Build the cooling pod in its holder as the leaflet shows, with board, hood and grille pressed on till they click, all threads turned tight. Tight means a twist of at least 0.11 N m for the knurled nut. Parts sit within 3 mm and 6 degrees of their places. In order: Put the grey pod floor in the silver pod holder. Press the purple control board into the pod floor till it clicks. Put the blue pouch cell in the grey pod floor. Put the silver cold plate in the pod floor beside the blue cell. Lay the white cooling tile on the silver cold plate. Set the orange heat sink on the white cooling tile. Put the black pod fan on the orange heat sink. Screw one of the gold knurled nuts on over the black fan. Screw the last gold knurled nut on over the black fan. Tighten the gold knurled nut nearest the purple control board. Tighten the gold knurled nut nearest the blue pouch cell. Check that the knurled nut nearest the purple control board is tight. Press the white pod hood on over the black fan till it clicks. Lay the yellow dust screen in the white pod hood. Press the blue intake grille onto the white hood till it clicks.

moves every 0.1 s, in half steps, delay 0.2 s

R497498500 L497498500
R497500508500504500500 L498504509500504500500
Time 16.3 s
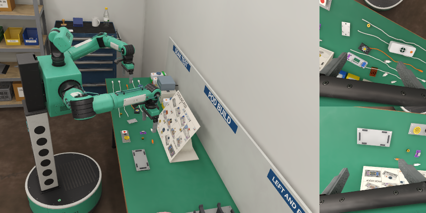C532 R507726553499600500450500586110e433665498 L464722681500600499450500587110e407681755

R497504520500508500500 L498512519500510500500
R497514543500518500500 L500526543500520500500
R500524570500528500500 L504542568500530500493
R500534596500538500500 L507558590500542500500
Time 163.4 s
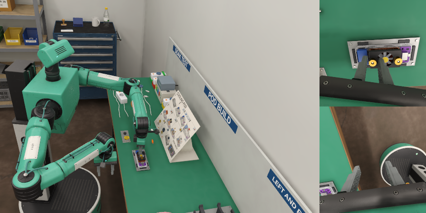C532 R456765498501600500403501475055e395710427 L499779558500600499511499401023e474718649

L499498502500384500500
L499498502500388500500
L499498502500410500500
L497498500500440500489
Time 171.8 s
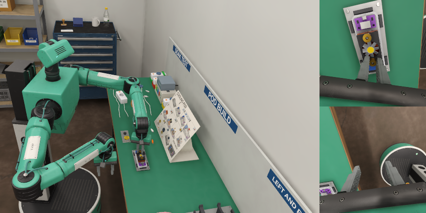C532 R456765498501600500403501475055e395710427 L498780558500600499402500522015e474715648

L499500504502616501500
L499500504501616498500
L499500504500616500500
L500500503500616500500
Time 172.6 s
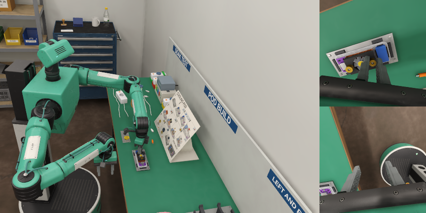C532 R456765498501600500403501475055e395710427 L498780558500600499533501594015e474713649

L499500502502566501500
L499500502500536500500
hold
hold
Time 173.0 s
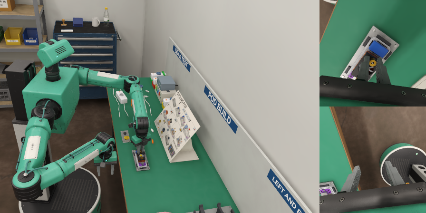C532 R456765498501600500403501475055e395710427 L498780558500600500580500560015e474713648

L499500502501498498511
hold
L499500502500500500500
hold
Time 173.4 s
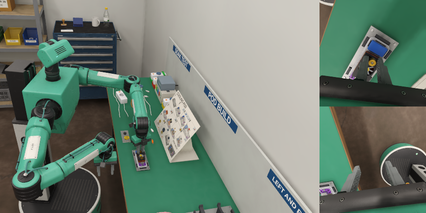C532 R456765498501600500403501475055e395710427 L498779558500600500581500558026e474713648

L497500500500498500500
L497498500500482500500
L497496500500460500500
L499490502498428499500
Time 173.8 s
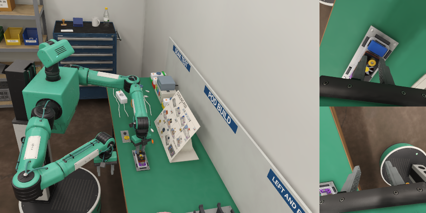C532 R456765498501600500403501475055e395710427 L498780558500600500581500559026e474712648

L499486502500400497500
L498484503500384500500
L497484500500382500500
L500488497498380499500
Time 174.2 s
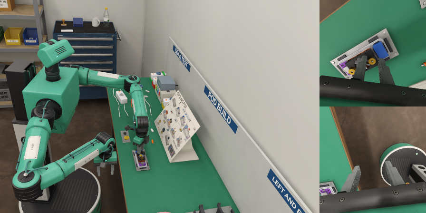C532 R456765498501600500403501475055e395710427 L498778558500600500535500594026e474712648

L500492493498380499500
L503496490500380500500
L502498484500380500500
L503498480500380500500
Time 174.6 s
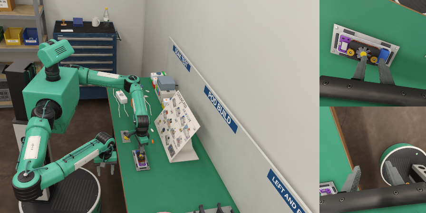C532 R456765498501600500403501475055e395710427 L499776557500600500450500587026e474712648

L505498476498380499500
L506498472500380497500
L506498472501380498500
L505498474500380500500
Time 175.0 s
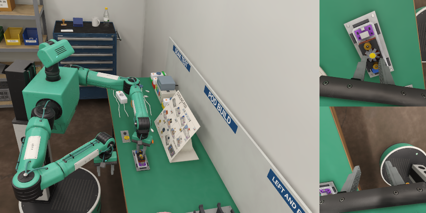C532 R456765498501600500403501475055e395710427 L500776552500600500401500517026e474713643

L506498479498380499500
L504498485500380497500
L501500488500380497500
L500504493498380499500
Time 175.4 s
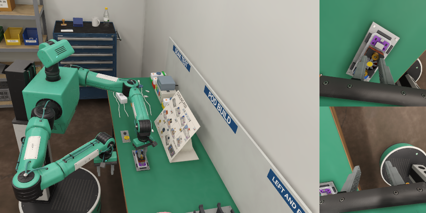C532 R456765498501600500403501475055e395710427 L502776546500600500424500436026e473714636

L498508499498380499500
L499510502500380500500
L498510503500380500500
L499508502500398500500
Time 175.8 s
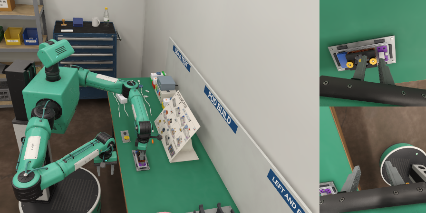C532 R456765498501600500403501475055e395710427 L502778545500600500501500400026e473715634

L499506502498422499500
L497502500500456500500
L498500503500482500474
hold
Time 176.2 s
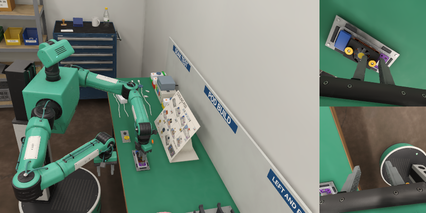C532 R456765498501600500403501475055e395710427 L502779545500600500563500422026e473717634

hold
hold
hold
L498500503500516500500
L498500503500540500500
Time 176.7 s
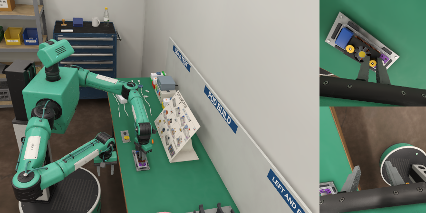C532 R456765498501600500403501475055e395710427 L502780545500600500565500424015e473717634

L499500502500572500500
L499500502500600500500
L499500502500616500500
L498500503500622500500
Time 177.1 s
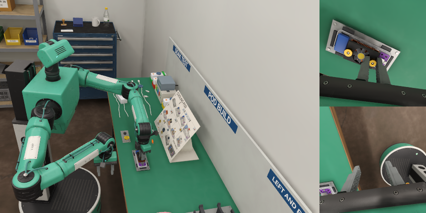C532 R456765498501600500403501475055e395710427 L502780545500600500542500409015e473717634

L498500503502622501500
L498500503502620501500
L499500504500622500500
L499500504500620500500
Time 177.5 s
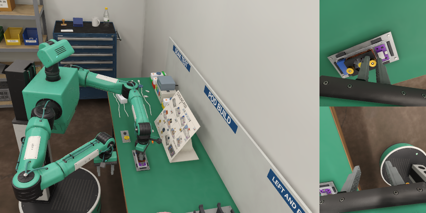C532 R456765498501600500403501475055e395710427 L502780544500600499459500409015e473716634

L499500504502620501500
L499500504500620500500
L499500504500620500500
L499500504500618500500
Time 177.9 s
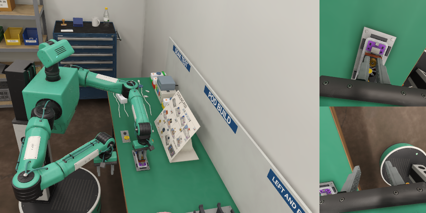C532 R456765498501600500403501475055e395710427 L502780544500600499404500473015e473715634

L499500504501620498500
L501500506501622498500
L502500504500620500500
L502500504500620500500
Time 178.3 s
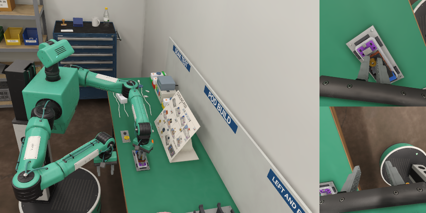C532 R456765498501600500403501475055e395710427 L501780544500600499418500557015e473714634

L502500504501620498500
L502500504501620498500
L503500502501620498500
L503500502501620498500
